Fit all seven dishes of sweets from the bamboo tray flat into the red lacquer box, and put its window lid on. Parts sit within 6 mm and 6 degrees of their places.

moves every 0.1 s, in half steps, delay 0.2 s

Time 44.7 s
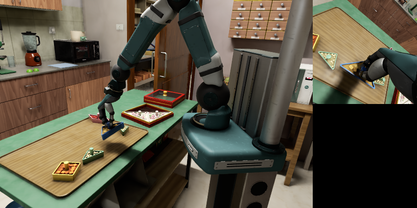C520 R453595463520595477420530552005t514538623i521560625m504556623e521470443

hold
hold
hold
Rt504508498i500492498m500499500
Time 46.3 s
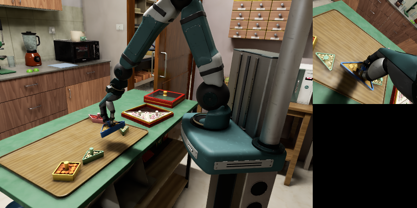C520 R454594467518596477421528555005t516538624i521561626m504555624e522469443

R536500600502526504500
R537500605505526503500
R539500606505526503500
R539500606505526503500
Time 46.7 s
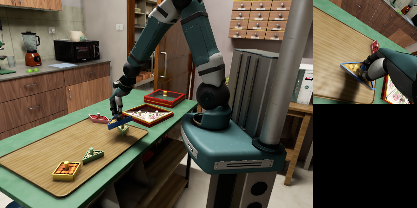C520 R460594485510596475432525569005t516538624i521561626m504555624e524469448

R539502606505524503500
R540500608505524503500
R540500608505524503500
R539500606505522503500
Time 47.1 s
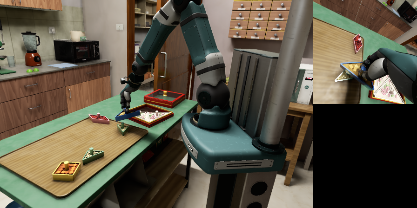C520 R467594507503597477445521581005t516538624i521561626m504555624e525471456

R539500606505520503500
R540500605505520503500
R540500605506518502500
R538500604506516502500
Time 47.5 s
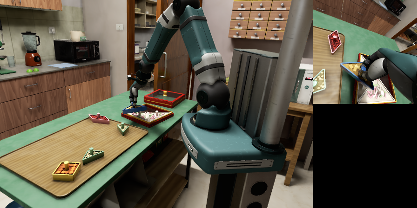C520 R474594530497598480459517590005t516538624i521561626m504555624e526474465

R538500604506516502500
R538500604506516502500
R538500604506516502500
R538500601506514502500
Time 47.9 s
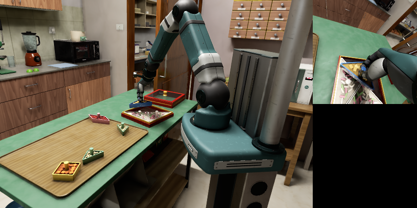C520 R481595552493598483471514595005t516538624i521561626m504555624e527479475

R533506586506512502500
R526512569504508501500
R517522543504506501500
R510530521
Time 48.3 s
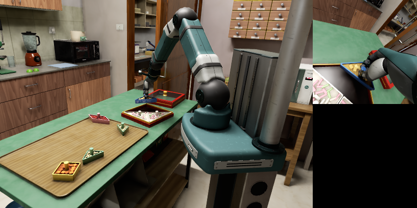C520 R488596571490599487480511597005t516538624i521561626m504555624e529486485

R504528505
R502520501
hold
R500502500
